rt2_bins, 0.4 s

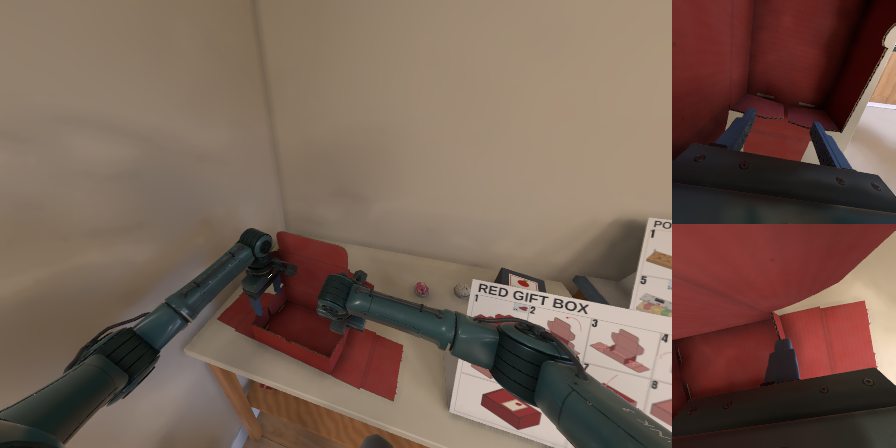R 486 38 860, 35 -8 -93, -24 -97 0, 0. L 527 275 864, 1 2 -100, -97 26 0, 76. Base. Camera 115 12 1397, 84 13 -52, 15 -99 0

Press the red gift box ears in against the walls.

0 116 98 152 129 132 128 255 129 128 127 127 128 129 102 128 128 128
